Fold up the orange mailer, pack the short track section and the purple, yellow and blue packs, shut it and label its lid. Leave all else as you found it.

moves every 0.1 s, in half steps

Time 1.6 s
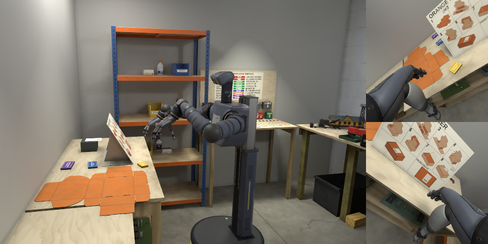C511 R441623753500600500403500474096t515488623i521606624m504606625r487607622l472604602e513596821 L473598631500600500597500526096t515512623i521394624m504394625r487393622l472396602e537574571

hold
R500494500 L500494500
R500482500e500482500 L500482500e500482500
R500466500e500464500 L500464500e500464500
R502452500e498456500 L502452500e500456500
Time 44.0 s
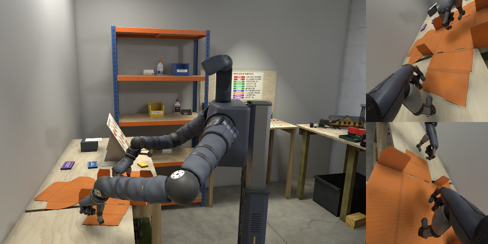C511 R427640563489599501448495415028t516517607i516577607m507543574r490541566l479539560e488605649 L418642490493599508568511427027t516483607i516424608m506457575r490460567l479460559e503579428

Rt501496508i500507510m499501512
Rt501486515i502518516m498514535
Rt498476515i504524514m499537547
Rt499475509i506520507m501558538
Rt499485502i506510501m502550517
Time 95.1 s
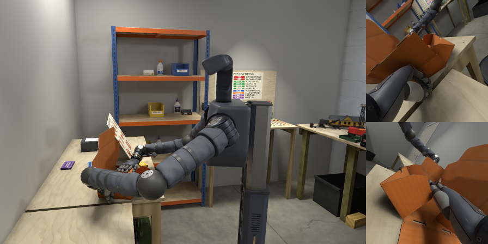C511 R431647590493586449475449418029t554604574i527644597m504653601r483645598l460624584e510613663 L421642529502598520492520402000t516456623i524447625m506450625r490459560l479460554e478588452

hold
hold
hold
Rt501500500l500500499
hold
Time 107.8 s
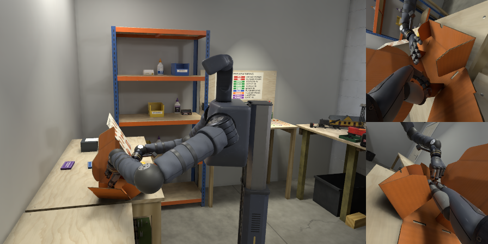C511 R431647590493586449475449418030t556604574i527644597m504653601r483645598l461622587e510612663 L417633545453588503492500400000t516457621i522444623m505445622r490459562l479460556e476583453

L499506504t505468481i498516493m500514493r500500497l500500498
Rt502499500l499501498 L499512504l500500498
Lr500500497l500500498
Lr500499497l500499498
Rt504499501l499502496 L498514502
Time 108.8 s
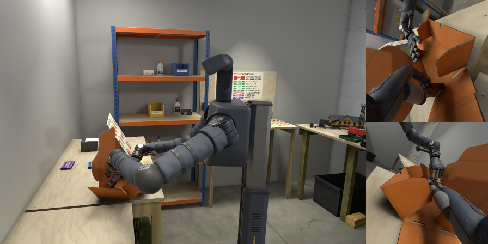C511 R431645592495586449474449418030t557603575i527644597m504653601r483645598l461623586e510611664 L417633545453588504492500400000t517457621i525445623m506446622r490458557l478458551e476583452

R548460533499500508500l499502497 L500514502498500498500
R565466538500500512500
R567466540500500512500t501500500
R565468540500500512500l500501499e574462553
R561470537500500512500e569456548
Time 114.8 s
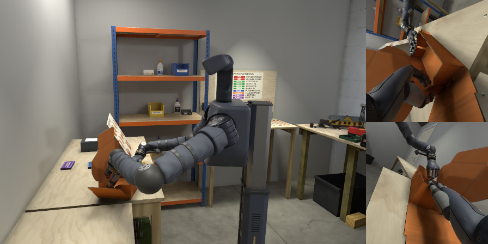C511 R434646606494584445473446420029t552604575i527643597m504653602r483645598l461623584e515610668 L417633545453588504492500400023t515472625i524434625m507434625r490460564l478460556e476583452

Rt503495506 L516466499t500507500i499493501m500493500r500500502
Rt504495506 L520456501t500516500i499485501m500485500r500500501l500500501
Rt504495505 L517442493505502495500t500518500i500483501m500483500l501500501
Rt503496505 L511422482516506485500i500488500
Rl498494506 L505414467523508480500l501500501
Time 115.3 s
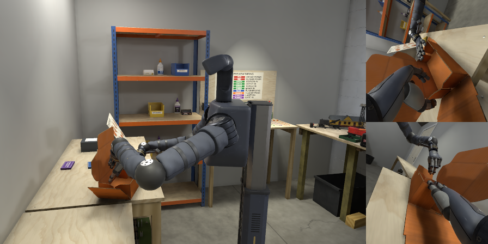C511 R434646606494584445473446420030t553604575i527643597m504653602r483645598l461625583e515610668 L423617543457590508491505401057t515489625i524417626m507417625r490460566l479460558e478577447

L500416451525508478500l500501501
L495434434524508476500
Rl498494506 L488460415524510476500
Rt503495505l498494506 L483492408525510478500
L481524412525508478500
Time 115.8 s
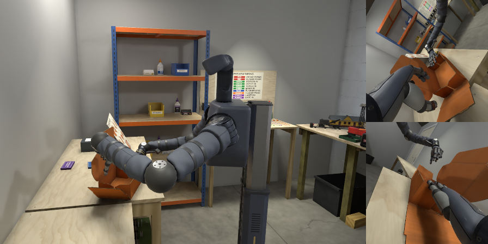C511 R434646606493584446474446420029t554604575i527643597m504653602r483645598l461623584e515610668 L423602524477592532486530406061t515491625i524416626m507416625r490460566l478461559e487576438

Rt504495505l498494506 L483554436524508476500e516530497
Rt503496505l498494507 L487582480524508476500e497544519
L491580510519506481500e488546528
Rt503496505l497494507 L496546511511504490500
Rt504495504 L497512505
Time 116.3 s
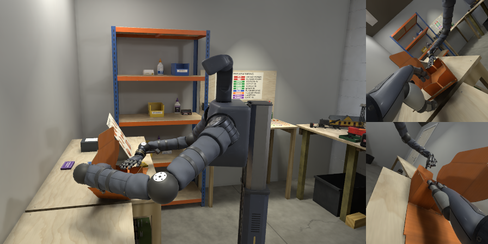C511 R434646606493584446474446420029t554604575i527643597m504653602r483645598l460625584e515610668 L422617518496586551487550414061t515491625i524416626m507416625r490460566l478461559e488585441

Rt505495504l497492508
Rl498491509
Rl498491509
Rt506495505l497493507
Rl497493506 L492502501
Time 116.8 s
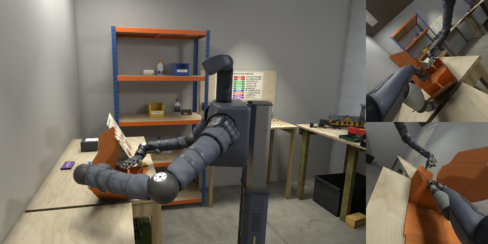C511 R434646605493584446474446420029t555604574i527643597m504653602r483645598l460623585e515610668 L422617518495586551487550414061t515491625i524416626m507416625r490460566l478461559e488585441

Rt505495505
Rt504495505l497494506
Rl497494506
Rt504494506 L496502503
hold
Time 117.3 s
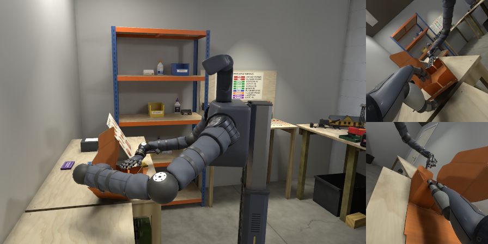C511 R434646605493584446474446420029t555604574i527643597m504653602r483645598l460623584e515610668 L422617518495586551487550414061t515491625i524416626m507416625r490460566l478461559e487585441

L497500507
Rt506494505l498493507 L497494519
Rt507494505 L498484537492498499500
L501472559478496502500
L502466575466496504500
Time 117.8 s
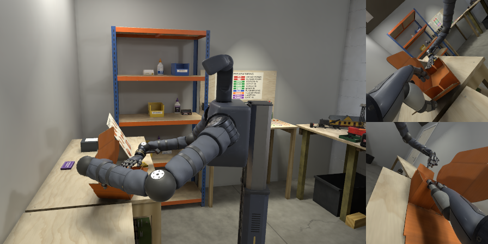C511 R433645605493584446474446420030t557603574i527643597m504653602r483645598l460623585e515610668 L422614525494590544488543410061t515491625i524416626m507416625r490460566l478461559e485583442

Rt504494506 L501470583462496502500e448448531
Rt501495506l498493507 L502480587460496503500t500499500
Rt500496506 L502490589458496503500
Rt503495506 L502502587460496503500
Rt503495506 L501510581466496504500
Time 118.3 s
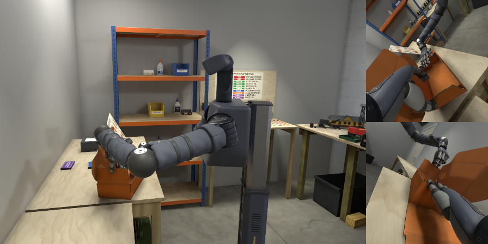C511 R434645605493584446474446420030t555604574i527643597m504653602r483645598l460623585e515610668 L424609547491599507490506401061t515491625i524416626m507416625r490460566l478461559e469570457

Rt501496506 L501518567470496503500
Rt500496506 L500522549474496502500
Rt499496506 L497520531482498501500t500498499
Rt498496506 L496512513492500501500e492488515
Rt499497506 L496504503498500500500
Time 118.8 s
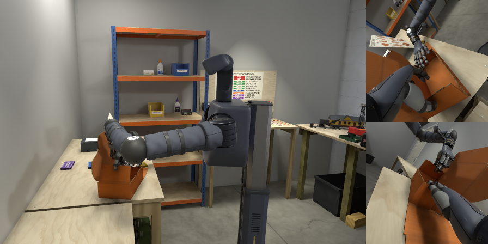C511 R434646606493584446474446420029t552604575i527643597m504653602r483645598l460623585e515610668 L425613558488598486493486401061t515491624i524416626m507416625r490460566l478461559e461565471

L496502501
Rt500497505
Rt499497505
Rt498497504 Lt501497501
Rt497498505l499493507 L496504503
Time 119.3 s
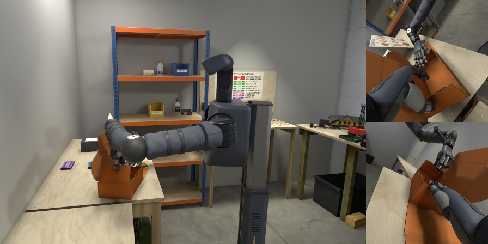C511 R434646606493584446474446420029t551605575i527643597m504653602r483645598l459623585e516610668 L425613557488598487493486401061t515492624i524416626m507416625r490460566l478461559e461564471

L497504505
Rt498498504
Rt499497504
Rt500497504l500493507
Rt501497504 L494506503
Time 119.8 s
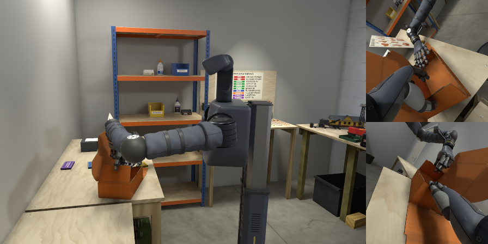C511 R434646606493584446474446420028t550605575i527643597m504653602r483645598l459622585e516610668 L425613558488598487493486401060t515491625i524416626m507416625r490460566l478461559e461564471

L497516517490500500500
Rt500498504l500494506 L497530531478498502500
L496538535474498502500t502498500
L495540529476498502500
L495540521480498501500
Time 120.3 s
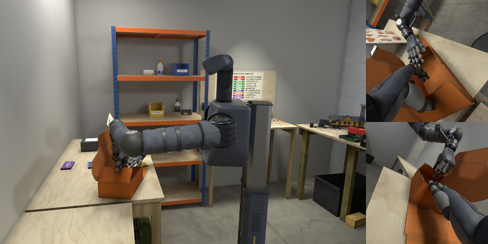C511 R434646606493584446474446420028t551605574i527643597m504653602r483645598l460623585e516610668 L425619563487594470495469405060t515491625i524416626m507416625r490460566l478461559e457563483

L496534513484498501500
L494502489496498501500
Rt500497504 L492466465512500498500
L492446451521502494500
L492444449521502494500t500499500
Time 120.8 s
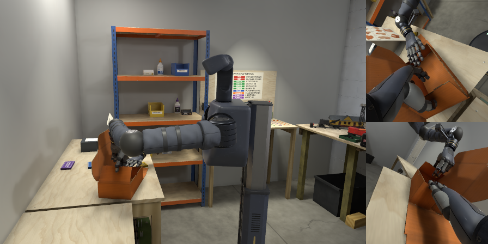C511 R434646606492584446474446420028t551605574i527643597m504653602r483645598l460623585e516610668 L425616559489595471495470405059t516489625i524416626m507416625r490460566l478461559e458562478

Rt499498505 L489452447525502494500t499500500e526494423
Rt498498505 L489462445529502493500t499501500
L489466443531502491500
Rt499496505l499494507 L490468441531502491500
Rt501496505 L488482429531502493500
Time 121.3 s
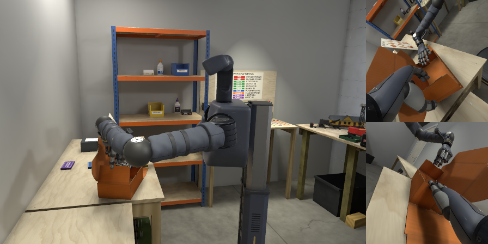C511 R434646606493584446474446420028t550606574i527643597m504653602r483645598l460623585e516610668 L424604544494600498492497400059t515490625i524416626m507416625r490460566l478461559e467564458

L486498415531502493500
Rt500497505 L485508409531502491500
Rt499498505l499492508 L485514409529502491500e550528449
Rt498498505 L486522413529500493500e546524458
L486532417531500493500e543530467
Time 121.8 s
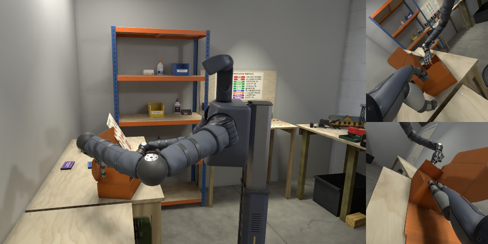C511 R434646606492584446474446420028t551605575i527643597m504653602r483645598l460623585e516610668 L422605521500596527491527404059t515490625i524416626m507416625r490460566l478461559e481573443

Rt500497504l499493506 L486552427531502493500
Rt502496504 L487566443529502493500
Rt502496504l499494506 L491550469517500495500
Rt502496504 L494520491506500497500
hold
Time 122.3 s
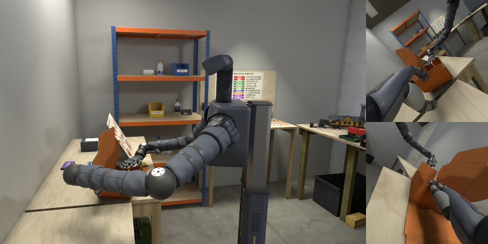C511 R434646606493584446474446420028t550605574i527643597m504653602r483645598l460623585e516610668 L420616508504588547492547412059t515490625i524416626m507416625r490460566l478461559e486581441

Rt501497505
Rt502497505 L494506503
L495530509
Rt499497505 L496554515
Rt499497505 L498542525502500500500
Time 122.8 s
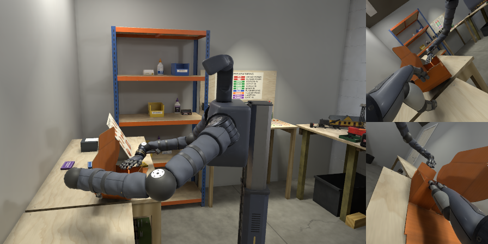C511 R434646606493584446474446420028t551605574i527643597m504653602r483645598l460623585e516610668 L420621510504588546492547412059t515490625i524416626m507416625r490460566l478461559e486584442

L500512535506500499500
L498500523508500499500
L495504509510500498500e500504502
L498502523514500498500
L500494549516500497500
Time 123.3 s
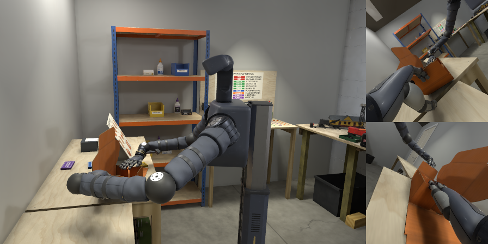C511 R434646606493584446474446420028t550605574i527643597m504653602r483645598l460623585e516610668 L421622516505584554493554416059t515490625i524416626m507416625r490460566l478461559e485587444

L501494571518500497500
L503502579518500499500
L502514577514500500500e490526528
L502522573510498498500e489524530
L501528571502498498500e487518531
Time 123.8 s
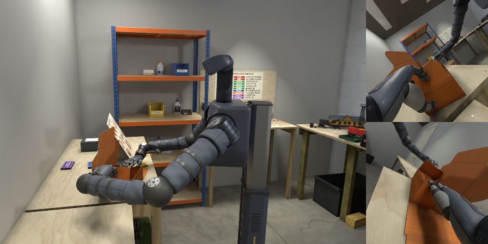C511 R434646606493584446474446420028t550605574i527643597m504653602r483645598l460623585e516610668 L423623536506575566493566425059t515490625i524416626m507416625r490460566l478461559e483594451

L501532567490500500500
L500524551474500502500t500495500i500502500m500503500
L500514535462500504500t500488499i500505500m500505500r500500497l501499498
L498512525456500505500t501479497i499510499m500510499
L497512521456500503500t500503500i500501500m500500501r500500501l500500501
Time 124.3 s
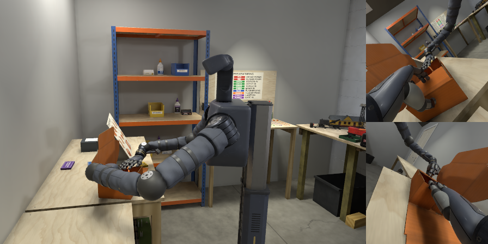C511 R434646606493584446474446420028t550605574i527643597m504653602r483645598l460623585e516610668 L424628548504589545492545411049t515484624i523420626m507420625r490460564l479460558e476589456

L496508515470500501500m500497501r500500502l500500502
L496506511t499506500i501495500
Lt499504500i500498500m499497501
hold
hold
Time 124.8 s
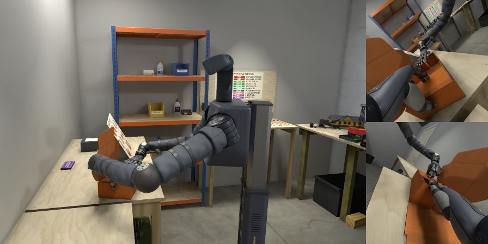C511 R434646606493584446474446420028t550605574i527643597m504653602r483645598l460623585e516610668 L424629549503595532492533406058t515490624i524418625m506417626r490460566l479460560e473584457

L494504501500500500500t500499500l500501500
Lt500498500
Rt499498504 L494506503496500499500m500501499
L496514503484500501500t501486499i500506499m500507498r500500499l500500499e487480506
L496520503472500503500t502469494i499515498m500516496r500500497l501500497e479464509
Rt500497505l500494507 L496520501468500501500t503463491i499518497m500519496
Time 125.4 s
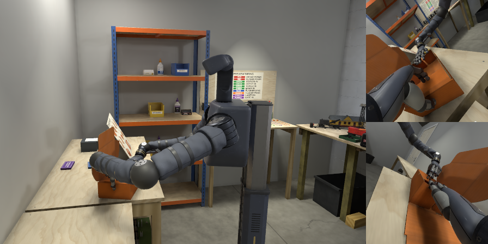C511 R434646605493584446474446420028t550606574i527643597m504653602r483645598l460623585e516610668 L424631548502598522491522403047t515484624i523422625m506421624r490460565l479461559e471580458

L494520503468500501500t502474494i499511498m500512497r500500497l501499497
L495518509464500502500t503472492i499513498m500512498r500500497l501500497
Rl500494507 L498518511466500503500t502474492i499512498m500510498
Rl500494506 L498518511476500502500t502475492i499512498m500511498r500500497l500500498
L498518512484502501500t502473490i499511497m500509498r500499498
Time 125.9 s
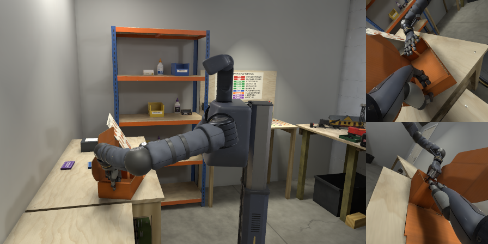C511 R434646605492584446474446420028t551605574i527643597m504653602r483645598l459624584e515610668 L423634546499600493492493401017t516469622i522438623m506438622r490460561l479461555e465572464

Rl500493508 L498520512484502501500t503472489i499510497m500508498l500499499
R501532504l500493508 L498520514482500499500t503471489i499510497m499508498r500499498l500499499
L499520516482500499500t504471488i499509497m499508497
Rl501492508 L499518516484502501500t504470487i500508497m499507498r499499498l500499499
Rl501492509 L499516516492502499500t504468485i499509497m500507498l500499499
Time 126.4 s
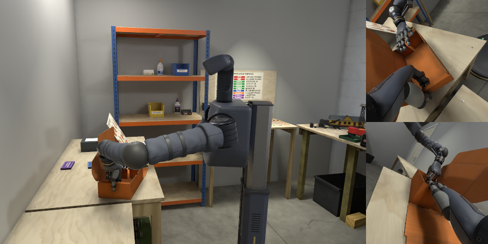C511 R434645605492584446474446420028t550605575i527643597m504653602r483645598l460624584e516610668 L423636545497597476492476403004t515466622i522447621m505447619r490459558l479460553e462569470

R500534502l501492508 L498514512t504466484m500507498l500499499
Rl500493507 L497512509506500497500t505465483r500499499l500499499
L497512507510500498500t505464482i499508497m500507497
Rl500493507 L497510507512500498500t505463481i499509496m500508496r500499499
Rl500493507 L497510505513500496500i499510495m500509495r500499499l500500499
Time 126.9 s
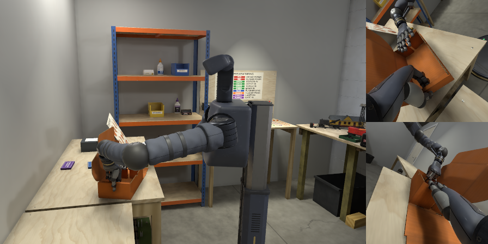C511 R434646605492584446474446420028t550605575i527643597m504653602r483645598l460623585e516610668 L423635545498598480492480402004t515465622i521447622m506446621r490458557l478458552e463570468

Rt500498504 L497508505515502495500i499511495e510512484
L497508505518502497500e511512482
L499506504518500497500t505465482m498511494
L498504502520500497500
Rt499497504 L496504501520500497500t505467482i498513493
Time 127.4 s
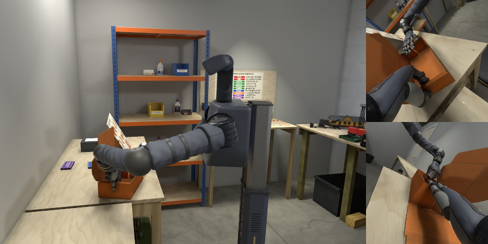C511 R434646605492584446474446420028t552605574i527643597m504653602r483645598l460623585e516610668 L423635544499600496492496400003t515463622i522445623m505445622r490457556l478458551e466573462

Rt500497504 L496504501520500497500
L496502501522500496500
Rt499498504l500494506 L496500499522500496500t505469484i499515493m500513492
L496500499522500498500
Rt498498505 L494500499520500499500
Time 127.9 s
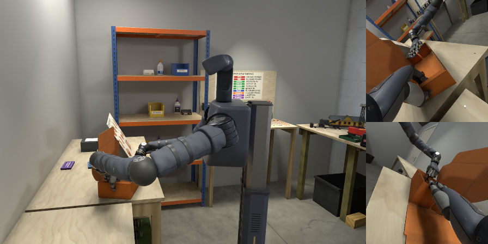C511 R434646605492584446474446420028t551605574i527643597m504653602r483645598l461623585e516610668 L424635544501599515491515401003t514462621i521444623m502444622r490457556l478458551e471579457

Rt498498505 L494500501512500498500
Lt506471485i499517492m504515491
Rt500497505
Rt500496505
Rt500496505l499494506
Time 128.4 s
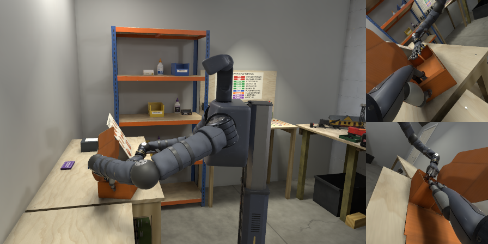C511 R434646605493584446474446420028t552605574i527643597m504653602r483645598l461623585e516610668 L423634544502598519491520402003t515461621i523444623m503443622r490457556l478458551e472581457

Rt501496505
Rt501496505 L496500503
Rt500497505l499494507 Lt504472486i497518491m502516490
hold
hold
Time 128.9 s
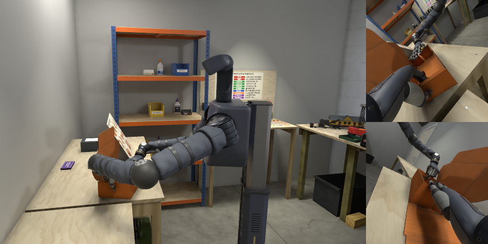C511 R434646605493584446474446420028t551605574i527643597m504653602r483645598l461624584e516610668 L423634544502598520491520402003t516461621i524444623m508444622r490457556l478458551e472581457

Rt498498505l498492508 Lm497515491
Lt502472487i496516492m496512493
L501510504t501479491i497512494m496509494
Rt499497505 L499522506t501484494i497510495m497508495
L497528509t501488496
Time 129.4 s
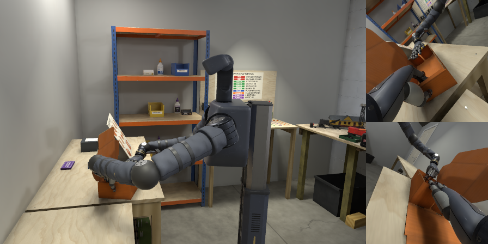C511 R434646605492584446474446420028t551606574i527643597m504653602r483645598l460623585e516610668 L423635544501598520491520402003t516462622i523444623m506443622r490457556l478458551e472581457

L497536507t501491497i498509496m500507496
Rt500497505 L497542507t501487495i500503499m500502499
Rl500494506 L497548505499500496500t501488496i500502500m499501500
R498532502l501494506 L497550505i500501500
Rt501497504 Lt500489497
